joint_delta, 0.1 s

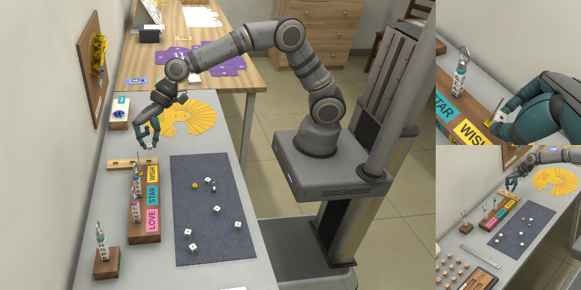R joints 17 31 22 84 22 35 -21, 605 90 121, -7 34 -94, 98 20 -1, 4, tips 13 27 104, 13 50 105, 6 37 53. Torso joints 458. Camera 546 812 665, -15 -78 -60, -99 15 5

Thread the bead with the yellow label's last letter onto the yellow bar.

R405510412450442472666496t501510497i502490496m500500500
